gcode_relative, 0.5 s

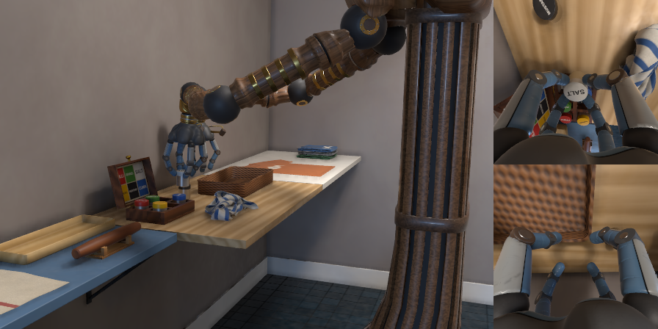R 817 -226 111, 0 0 -100, 72 69 0, 79, tips 0 -50 179, 49 0 178, 0 49 179, -49 0 178. L 748 43 135, 12 0 -99, -72 -69 -8, 42, tips 0 31 178, 30 0 178, 0 -31 178, -32 1 178. Base. Camera -209 1913 494, 35 -92 -16, -93 -36 1

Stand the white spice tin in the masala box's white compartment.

T1 G91 G1 X0.2 Y0.4 Z-0.1 A0.0 B0.0 C0.0 S79.6
T2 G91 G1 X45.5 Y56.7 Z-28.0 A0.0 B0.0 C0.0 S27.8
